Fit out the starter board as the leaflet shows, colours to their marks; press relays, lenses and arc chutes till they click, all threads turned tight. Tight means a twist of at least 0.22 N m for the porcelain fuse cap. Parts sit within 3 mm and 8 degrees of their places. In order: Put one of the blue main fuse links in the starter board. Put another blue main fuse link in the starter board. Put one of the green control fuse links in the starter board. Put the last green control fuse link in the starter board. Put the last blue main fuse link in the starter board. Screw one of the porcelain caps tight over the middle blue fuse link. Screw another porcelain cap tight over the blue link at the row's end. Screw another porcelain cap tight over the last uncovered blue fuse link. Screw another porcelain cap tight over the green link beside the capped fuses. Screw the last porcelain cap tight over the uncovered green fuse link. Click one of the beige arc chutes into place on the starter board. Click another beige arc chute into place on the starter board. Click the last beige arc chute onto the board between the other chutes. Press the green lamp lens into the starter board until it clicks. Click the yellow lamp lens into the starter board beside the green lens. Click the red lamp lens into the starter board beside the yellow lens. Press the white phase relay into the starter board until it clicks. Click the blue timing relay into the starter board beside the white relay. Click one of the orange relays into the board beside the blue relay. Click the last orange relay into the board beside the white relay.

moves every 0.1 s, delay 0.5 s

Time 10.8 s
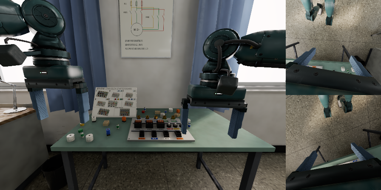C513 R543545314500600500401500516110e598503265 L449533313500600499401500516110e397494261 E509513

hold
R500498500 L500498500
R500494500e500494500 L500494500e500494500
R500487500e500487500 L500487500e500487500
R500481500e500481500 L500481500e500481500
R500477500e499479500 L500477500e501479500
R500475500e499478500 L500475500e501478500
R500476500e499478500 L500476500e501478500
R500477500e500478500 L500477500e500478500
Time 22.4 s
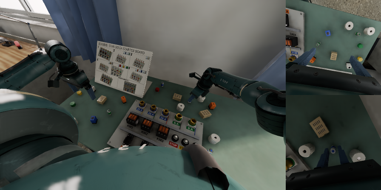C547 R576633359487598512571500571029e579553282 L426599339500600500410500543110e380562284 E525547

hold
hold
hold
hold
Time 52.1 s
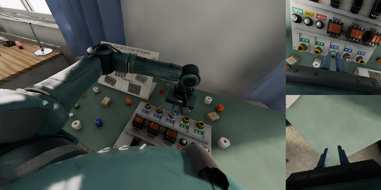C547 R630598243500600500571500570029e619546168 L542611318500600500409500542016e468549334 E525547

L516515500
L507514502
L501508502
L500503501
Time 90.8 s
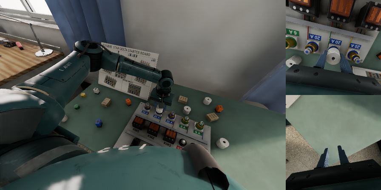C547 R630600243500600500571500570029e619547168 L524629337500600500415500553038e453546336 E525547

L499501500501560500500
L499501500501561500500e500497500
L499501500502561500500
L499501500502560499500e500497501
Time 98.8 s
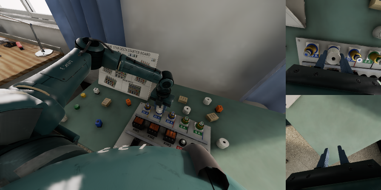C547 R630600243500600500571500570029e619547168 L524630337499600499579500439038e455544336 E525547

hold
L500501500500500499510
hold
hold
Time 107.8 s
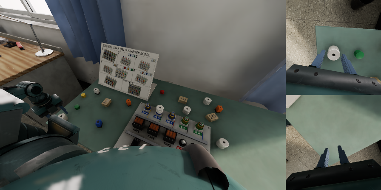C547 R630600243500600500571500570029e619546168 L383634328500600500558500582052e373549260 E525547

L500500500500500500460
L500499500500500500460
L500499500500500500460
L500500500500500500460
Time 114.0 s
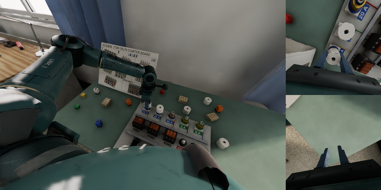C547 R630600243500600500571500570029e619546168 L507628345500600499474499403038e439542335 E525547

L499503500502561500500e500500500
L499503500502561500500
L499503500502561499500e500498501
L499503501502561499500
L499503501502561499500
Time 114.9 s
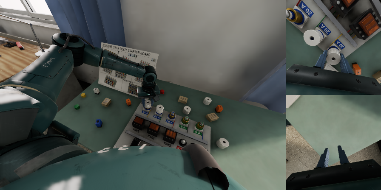C547 R630600243500600500571500570029e619546168 L507629345499600498400499498038e440540336 E525547

L499503501501561499500e498500500
L499503501501561499500
L499503501501561499500e499500501
L499503501501561499500
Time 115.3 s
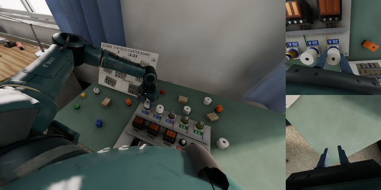C547 R630600243500600500571500570029e619546168 L507629345499600499434500576039e440540336 E525547

L499503501501561499500e498500500
L500503501501561499500
L500503501501562499500e499500501
L500503501501562499500
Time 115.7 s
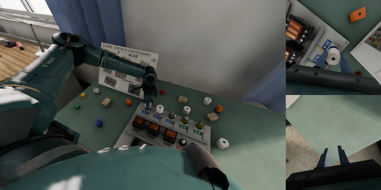C547 R630600243500600500571500570029e619546168 L507629345499600499514501599038e440540336 E525547

L500503501501561499500e498499500
L500503501501561498500
L500503501501562498500e498499500
Re500503500 L500503501501561498500
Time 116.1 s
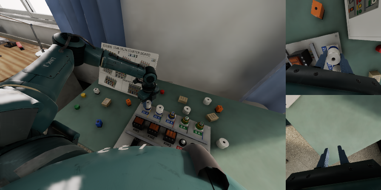C547 R630600243500600500571500570029e619546169 L507629345499600499585501553038e440540336 E525547

L500503500501561498500e499500500
L500503500501557498500
L500503500501537498500
hold
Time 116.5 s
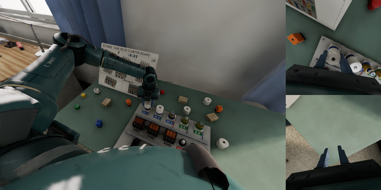C547 R630600243500600500571500570029e619546169 L507630345499600499595501470038e441540336 E525547

L500503500500503499500
hold
hold
L500503500500500499510
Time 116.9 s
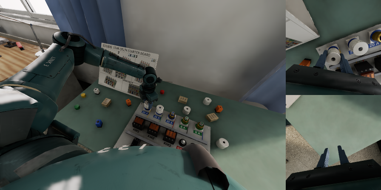C547 R630600243500600500571500570029e619546168 L507630345499600500544500410038e441540336 E525547

hold
hold
hold
L500499500500497499500
L500499500500477500500
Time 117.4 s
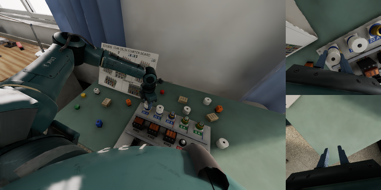C547 R630600243500600500571500570029e619546168 L507630345499600500538500408038e441540336 E525547

Re500500499 L500498500499454500500e500497500
L500498500499442500500
L500499500500440500500
L500500500500440500500e501501500
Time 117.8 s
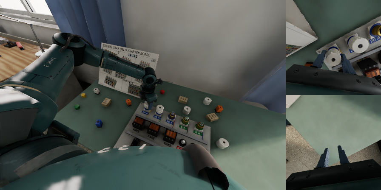C547 R630600243500600500571500570029e619546168 L507630345500600500538500408048e440540336 E525547

L500500500499440500500
L500500500499439499500e501500500
L500500500499439499500
L500500500499440500500e501499500
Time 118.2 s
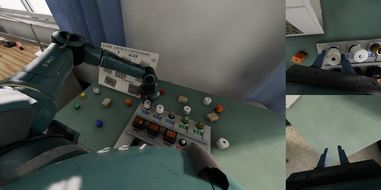C547 R630600243500600500571500570029e619546168 L507629345500600500580499440048e440539336 E525547

L500500500499440500500
L500500500499440500500
L500500500499440500500e500499499
L500500500499439500500
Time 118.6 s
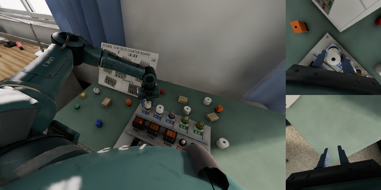C547 R630600243500600500571500570029e619546168 L507629345500600500598500522048e440540335 E525547

L500500500499439500500
L500500500499440500500e499502500
L500501500499440500500
L500500500499440500500e501500501
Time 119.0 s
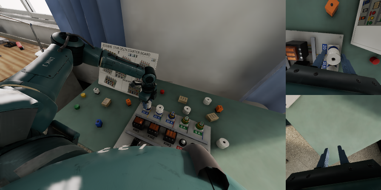C547 R630600243500600500571500570029e619546168 L507629345500600500547500588048e439540335 E525547

L500500500499440500500
L500500500500440500500e500499501
L500501500499440500500
L500500500499440499500e498499501
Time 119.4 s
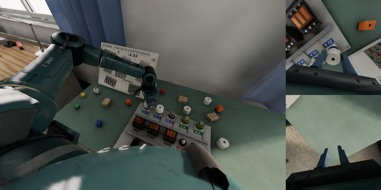C547 R630600243500600500571500570029e619546168 L507629345500600500463500593048e439540335 E525547

L500500500499439499500
L500499500500440500500
L500500500499440500500e499501500
L500500500499440500500
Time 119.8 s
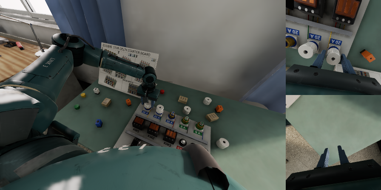C547 R630600243500600500571500570029e619546168 L507629345500600500405500532048e440541335 E525547

L500500500499444500460
L500500500500464500460e499499500
L500500500500486500460
L500500500500498500490
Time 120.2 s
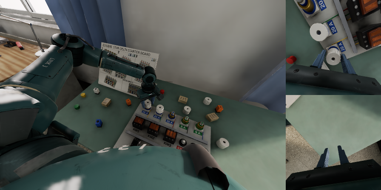C547 R630600243500600500571500570029e619546168 L507629345500600500414500449048e439541335 E525547

L500500500500504500490
L500500500501524500490
L500500500501546500500e500500500
L500501500501558500500
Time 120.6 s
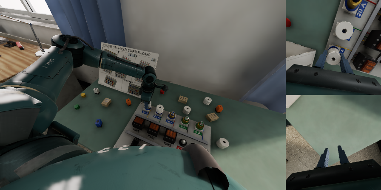C547 R630600243500600500571500570029e619546168 L507629345500600500470500405039e439541335 E525547

L500501500501560500500e501496501
L500501500502560500500
L500501500502561499500
L500501500501561499500e498500500
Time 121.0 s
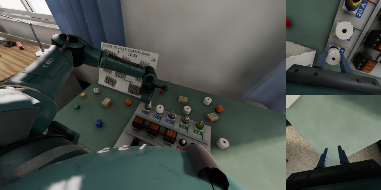C547 R630600243500600500571500570029e619546168 L507629345500600499460500408038e439541335 E525547

L500501500501560499500
L500501500501560499500e498499500
L500501500501560499500
L500501500501561499500e500499501
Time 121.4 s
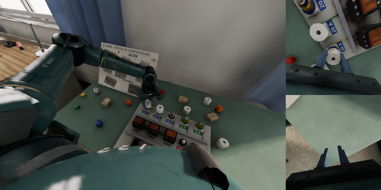C547 R630600243500600500571500570029e619546168 L507629345500600499405499469038e440540336 E525547

L499501500501561499500
L499501500501560500500e500499501
L499501500502560500500
L499501500502560500500e501498501
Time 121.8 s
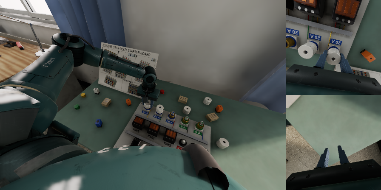C547 R630600243500600500571500570029e619546168 L507629345500600499415500552038e440541336 E525547

Re500503501 L499501500502560500500
L499501501502560499500
L500501501502561499500e501499500
L500501501502561499500
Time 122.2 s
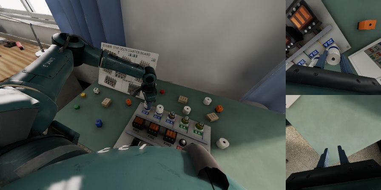C547 R630600243500600500571500570029e619546168 L507630345500600499484501599038e440540335 E525547

L500501501502561499500
L500501501502559499500e498499500
L500501501502560498500
Re501499500 L500501501502560498500e498498500
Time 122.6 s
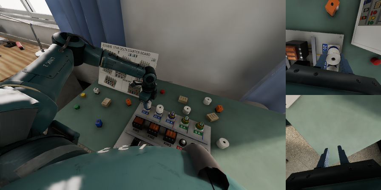C547 R630600243500600500571500570029e619547168 L507629345500600499565501576038e440540336 E525547

L500501501501561498500
L500501500501561499500
L500501500501556499500e499500500
Re499503499 L500501500501536499500
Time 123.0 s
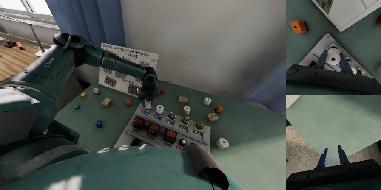C547 R630600243500600500571500570029e619547168 L507630345499600499600501500038e441540336 E525547

hold
hold
hold
L500501500500500499510
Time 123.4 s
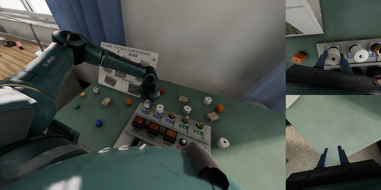C547 R630599243500600500571500570029e619545168 L507629345499600499565500424038e441539336 E525547

hold
L500500501
L500499501501500499500
L500499500501496499500
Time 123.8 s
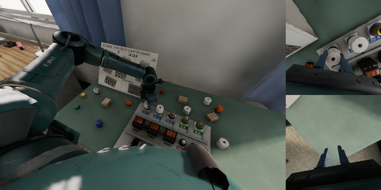C547 R630600243500600500571500570029e619547168 L507630345499600499537500407038e441539336 E525547

L500500500500476500500
L500500500499454500500e502499500
L501500500499442500500
L501500500500440500500
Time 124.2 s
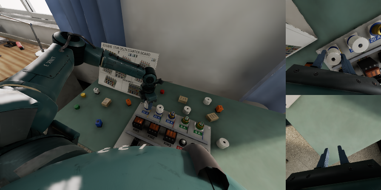C547 R630600243500600500571500570029e619546168 L507630345500600499537499407048e441540336 E525547

L500500500499440500500e501501500
L499500500499439499500
L500500500499440499500
L500501500499440500500e501501501
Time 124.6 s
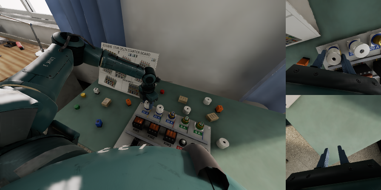C547 R630600243500600500571500570029e619546168 L507630345500600500565500424048e440540336 E525547

L500500500499440500500
L500500500499440500500e501499501
L500500500499440500500
L500500500499439500500
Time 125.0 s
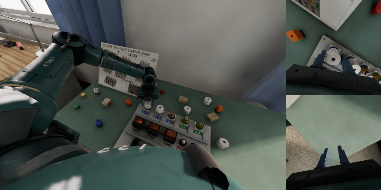C547 R630600243500600500571500570029e619546168 L507630345501600500600499500048e440540336 E525547

L500500500499440500500e500500501
L500500500499440500500
L501499500499439500500
L500500500499439500500e500500501
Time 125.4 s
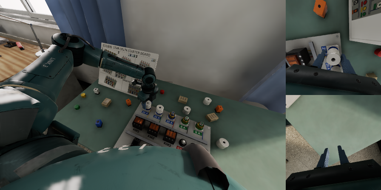C547 R630600243500600500571500570029e619546168 L507630345501600500565500576048e440541335 E525547

L500500500499440500500
L500500500499440500500
L499501500499440500500e499500500
L500500500500440500500
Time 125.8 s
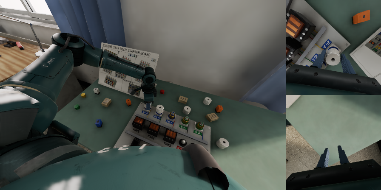C547 R630600243500600500571500570029e619546168 L507630345500600500485500599048e440540335 E525547

L501499500500440500500
L500500499499440499500e499501500
L499500500499440499500
L500500500499439500500
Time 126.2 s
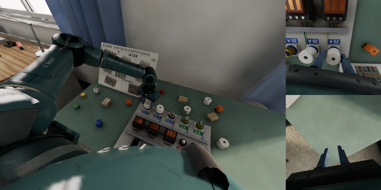C547 R630600243500600500571500570029e619546168 L507630345500600500414500552048e439541335 E525547

L500500500499440500500e501499501
L500501500499443500460
L500500500500464500460
L500500500500485500460
